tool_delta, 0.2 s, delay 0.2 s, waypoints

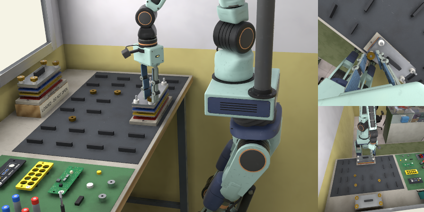R -61 668 1577, 0 100 0, -64 0 77, 35. Base. Camera 776, -2 41 91, 100 5 0

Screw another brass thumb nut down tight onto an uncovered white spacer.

R500500489500500500502 B500500500
